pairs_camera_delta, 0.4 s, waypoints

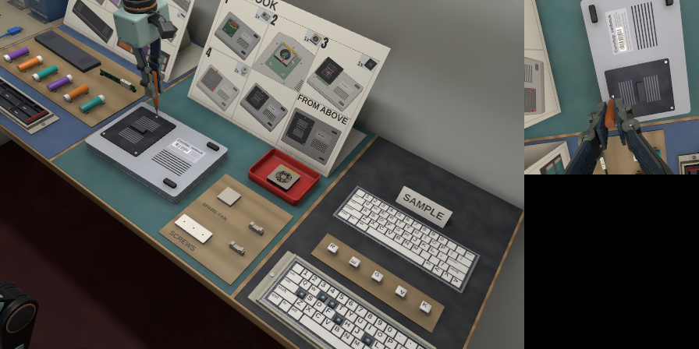R -238 -193 1006, -3 71 71, -51 60 -62, 11. Base. Camera 739, 9 -68 -73

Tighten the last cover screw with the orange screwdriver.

position x=-1 y=+2 z=-1 rotation rx=+4.6 ry=-34.6 rz=-36.8 grip=-5 | base forward=+0 left=+0 turn_left=+0.0
